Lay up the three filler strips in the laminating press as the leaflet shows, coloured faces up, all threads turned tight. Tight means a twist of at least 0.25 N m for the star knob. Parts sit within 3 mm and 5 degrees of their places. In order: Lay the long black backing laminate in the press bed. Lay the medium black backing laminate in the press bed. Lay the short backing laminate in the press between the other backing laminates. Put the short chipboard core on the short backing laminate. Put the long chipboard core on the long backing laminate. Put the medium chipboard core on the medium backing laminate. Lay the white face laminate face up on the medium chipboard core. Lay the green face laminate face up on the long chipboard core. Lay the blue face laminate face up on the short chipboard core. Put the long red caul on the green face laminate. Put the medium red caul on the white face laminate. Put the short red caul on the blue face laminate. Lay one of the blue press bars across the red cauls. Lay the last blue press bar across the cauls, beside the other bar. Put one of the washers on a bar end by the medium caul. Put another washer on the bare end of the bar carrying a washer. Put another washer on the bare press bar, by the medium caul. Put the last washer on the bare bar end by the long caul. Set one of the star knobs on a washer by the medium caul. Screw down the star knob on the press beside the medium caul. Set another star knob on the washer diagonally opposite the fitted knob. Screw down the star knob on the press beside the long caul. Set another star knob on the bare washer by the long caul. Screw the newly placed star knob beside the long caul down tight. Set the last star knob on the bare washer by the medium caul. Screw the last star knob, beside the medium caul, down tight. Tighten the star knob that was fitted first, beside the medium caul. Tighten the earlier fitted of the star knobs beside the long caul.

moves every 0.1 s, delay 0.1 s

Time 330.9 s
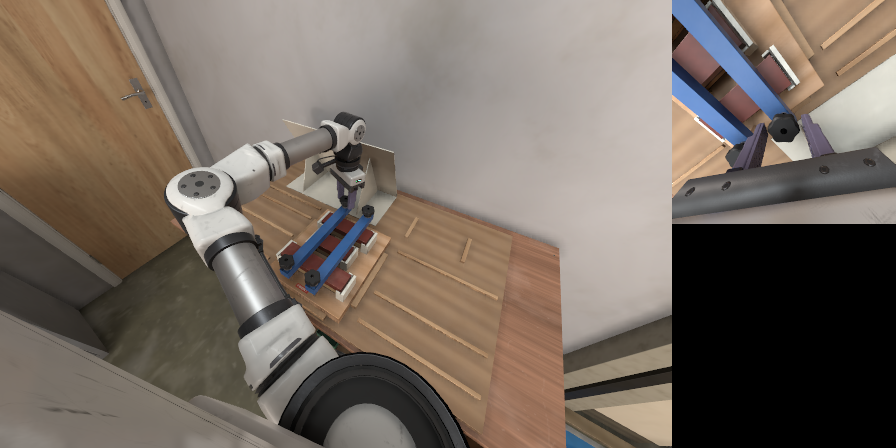C546 R505616386500600500447500585048e450556315

hold
hold
hold
R500500500
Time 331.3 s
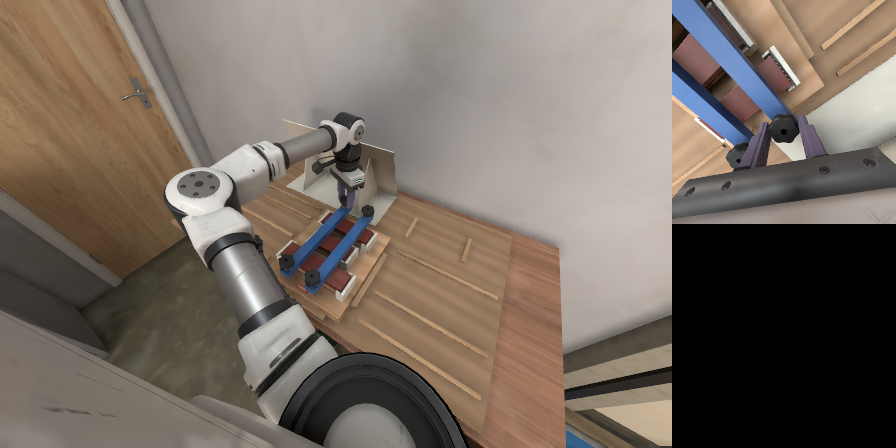C546 R505616386500600500447500585037e450557315

R500500500500503500500
R500500500500521500500
R500500500500540500500
R500500500500548500500
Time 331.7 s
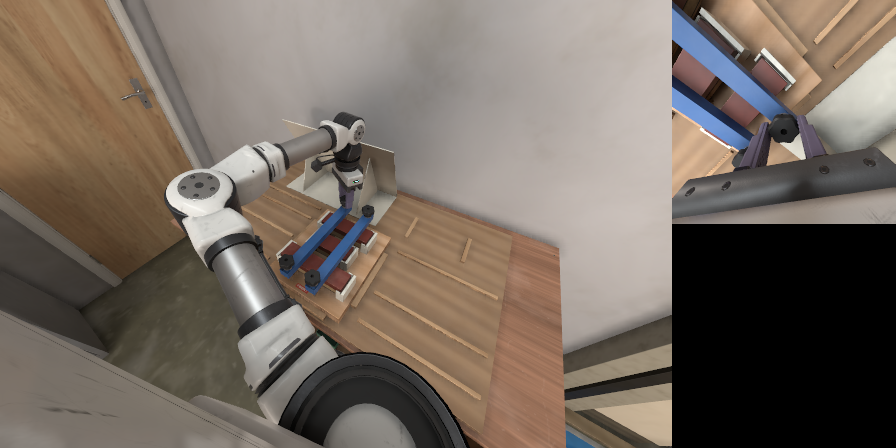C546 R505616386500600500475500597037e450558315

R500500500500549500500
R500500500501549500500
R500500500501549500500
R500500500501550500500
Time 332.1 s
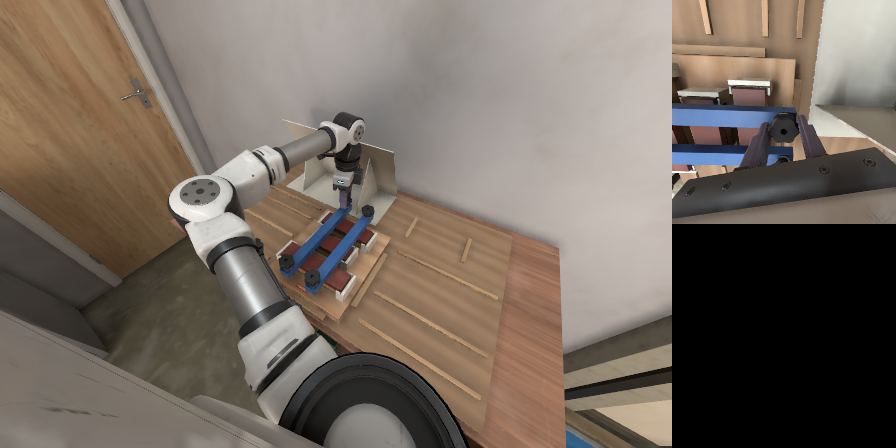C546 R505616386500600500547500588037e449561315

R500500500501550500500
R500500500501549500500
R500500500501549500500
R500500500501550500500
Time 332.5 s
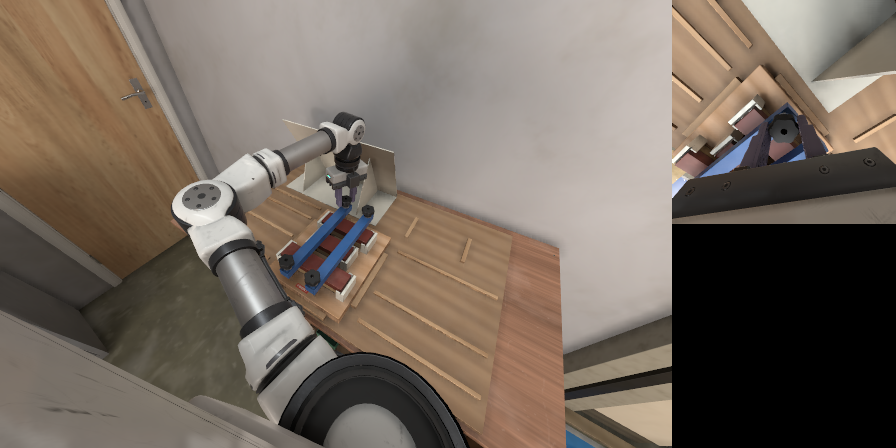C546 R505616386500600500595500533037e449563316

R500500500501550500500
R500500500501549500500
R500500500500546500511
R500500500500529500500
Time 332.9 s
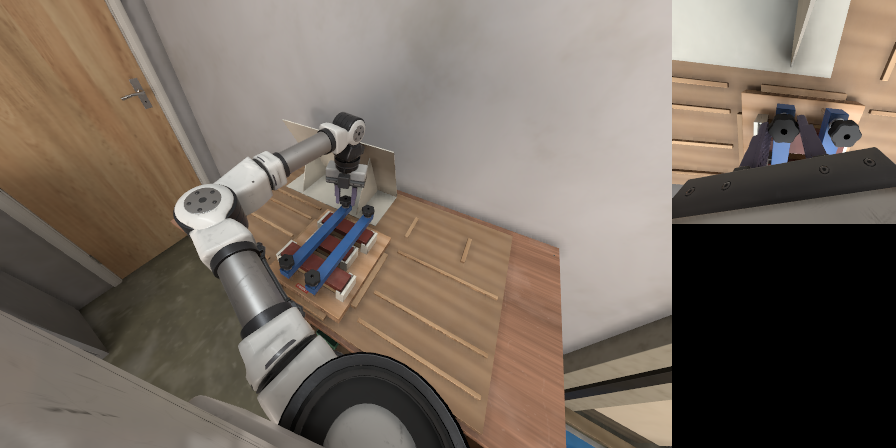C546 R505616386500600500592500461037e449565316

R500500500501510500500
hold
hold
hold
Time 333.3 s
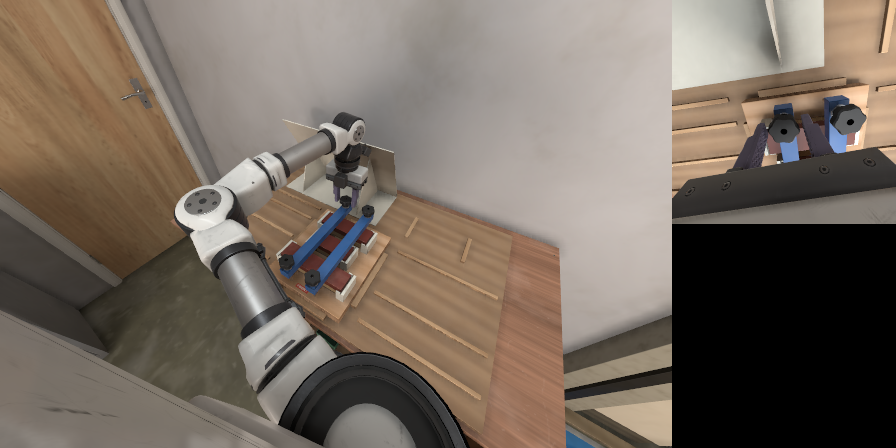C546 R505616386500600501588500453048e449565316

R500500501500497500500
R500500500500479500500
R500500500500460500500
R500500500500452500500
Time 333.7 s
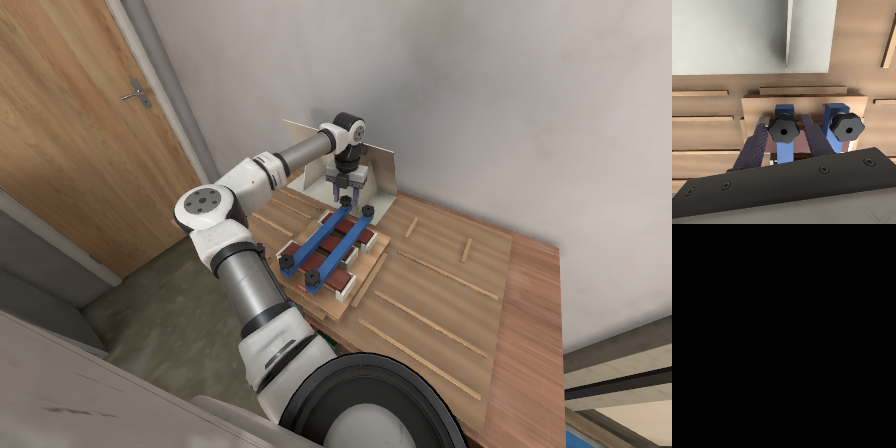C546 R505616386500600501598500482048e449565316

R500500500500451500500
R500500500500451499500
R500500500500451499500
R500500500500451500500
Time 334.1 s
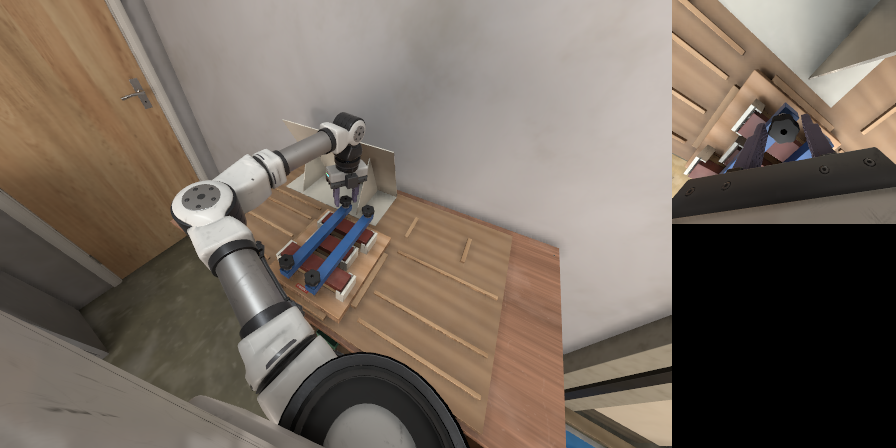C546 R505616386500600501585499553048e449562315

R500500500500450500500
R500500500500450499500
R500500500500451499500
R500500500500451500500
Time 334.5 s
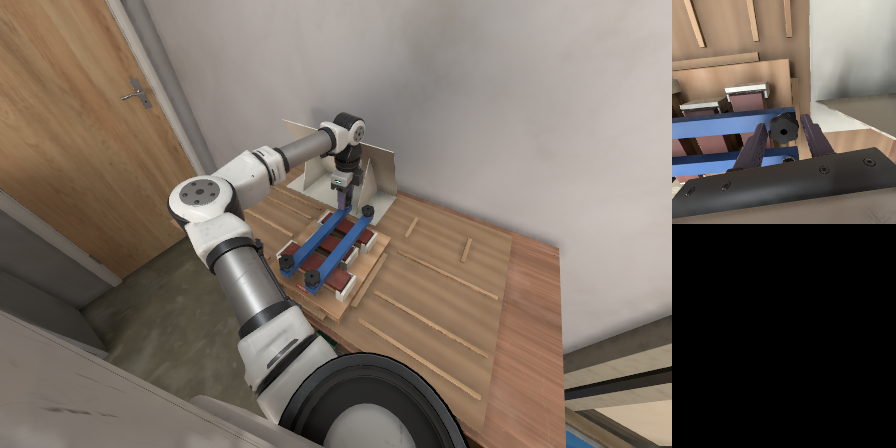C546 R505616386500600501525499597048e449560315

R500499500500451500500
R500500500500451499500
R500500500500454499500
R500500500500471500500
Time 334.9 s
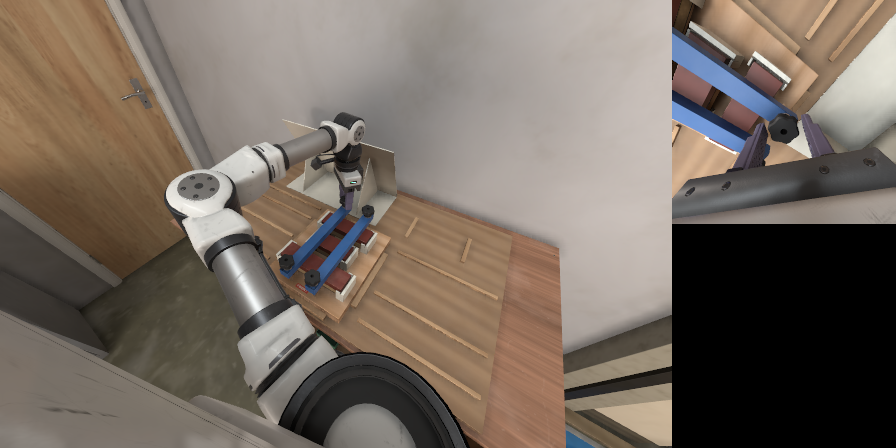C546 R505616386500600501455499589048e450557315

R500500500500490500500
hold
R500500500500500500480
hold
hold
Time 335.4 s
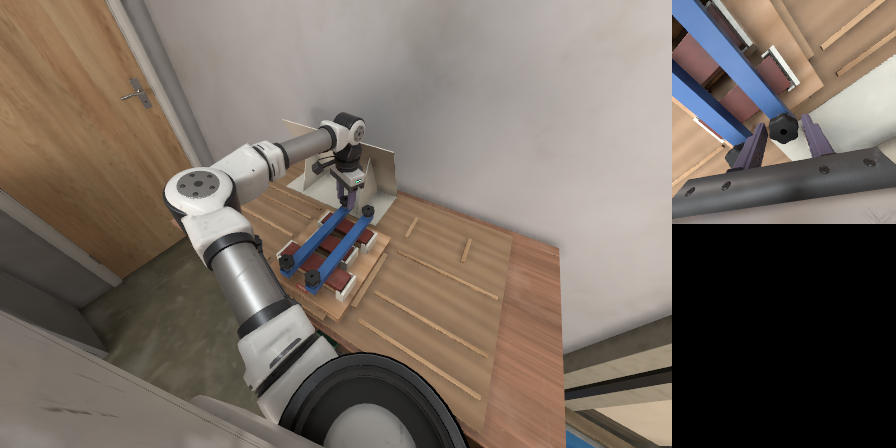C546 R505616386500600501447499585048e450556315

hold
hold
hold
R500500500500504500500
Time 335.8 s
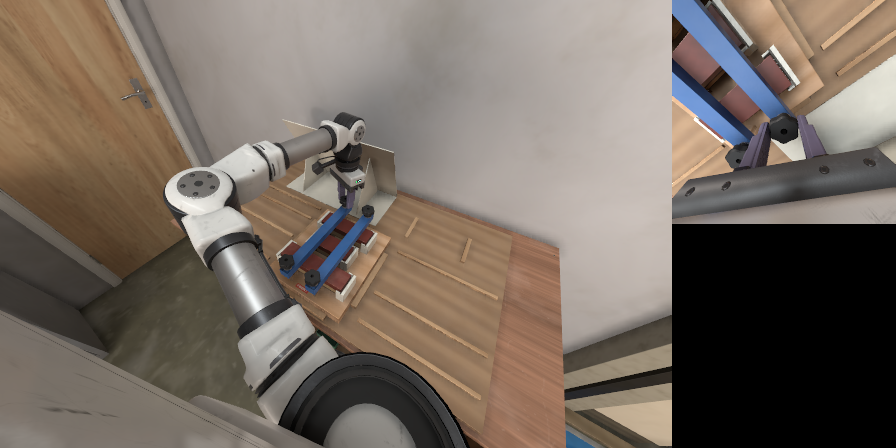C546 R505616386500600501447499585037e450556315

R500500500500521500500
R500500500500539500500
R500500500500548500500
R500500500500549500500
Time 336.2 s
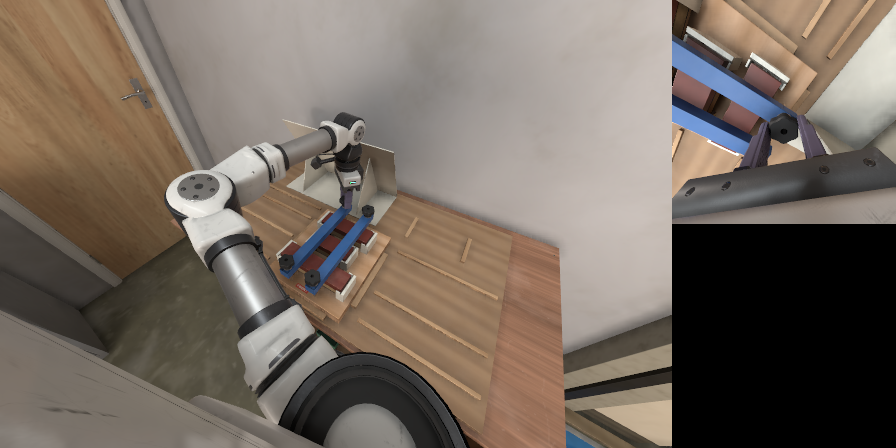C546 R505616386500600501493499600037e450558315

R500500500500549500500
R500500500500549501500
R500500500500550501500
R500500500500550501500
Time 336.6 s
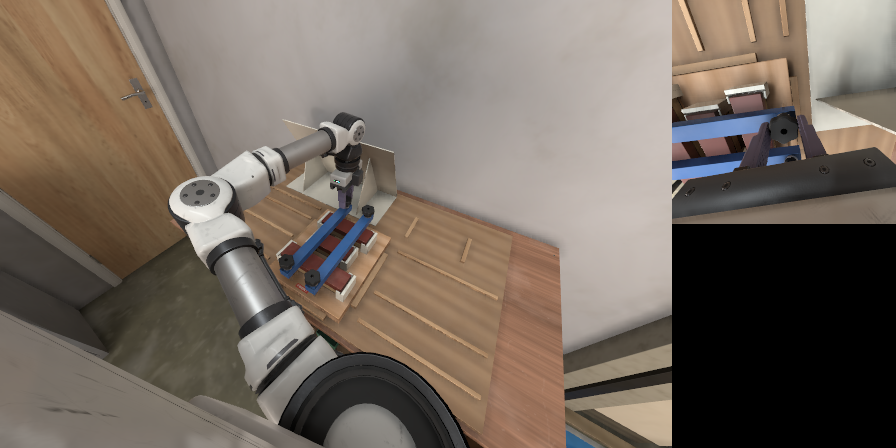C546 R505616386500600500563500578037e449561315

R500500500500549501500
R500500501500549501500
R500500501501550501500
R500500501501550500500
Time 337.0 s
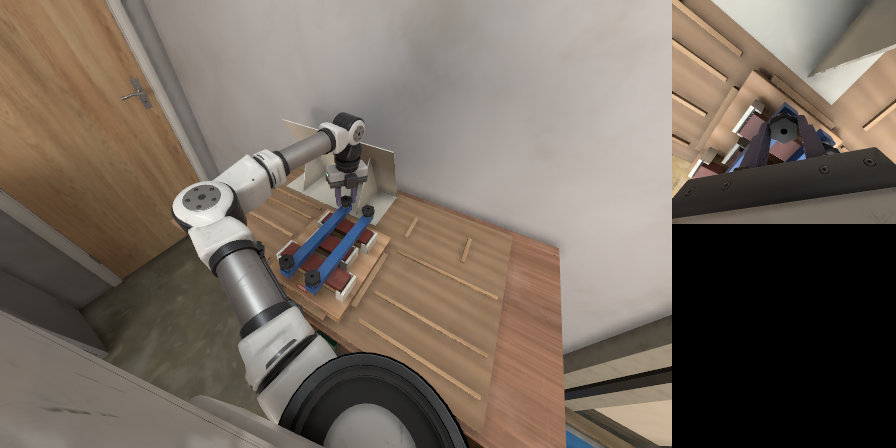C546 R505617386500600500599500514037e449564316

R500500501501549500500
R500500501501546501500
R500500501501529500500
R500500501501510500500
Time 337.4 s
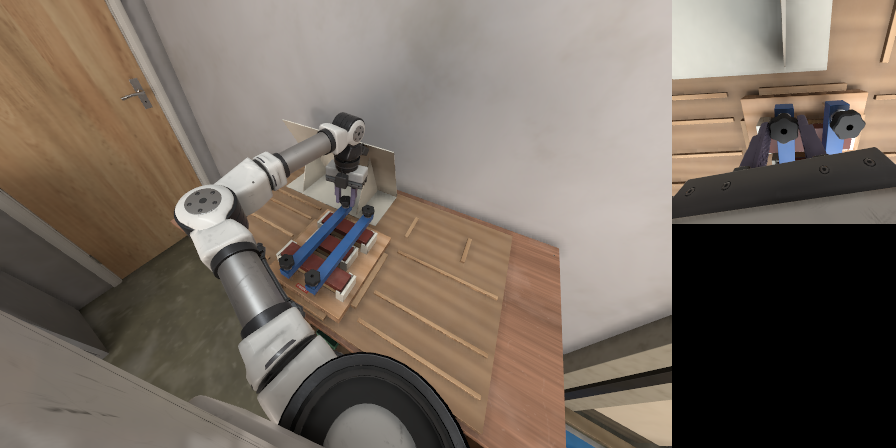C546 R505617386500600500589500454037e449565316

hold
hold
R500500501501500500511
hold
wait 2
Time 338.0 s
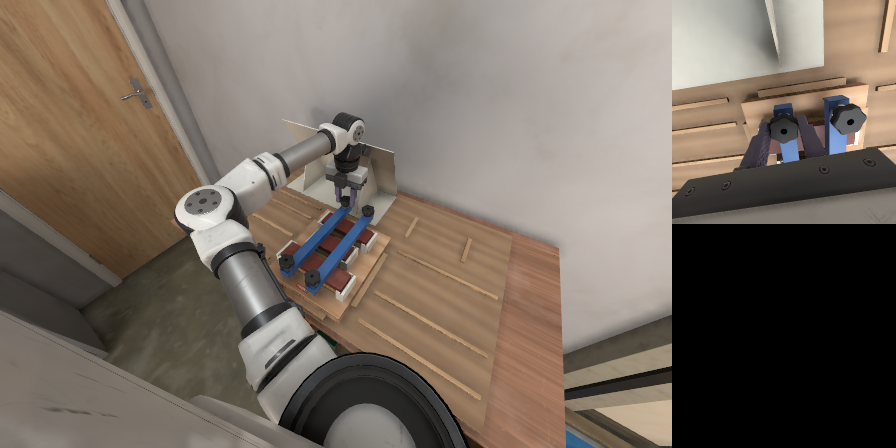C546 R505617386501600500588500453044e449565316

hold
hold
R500500500500489500500
R500500500500469500500
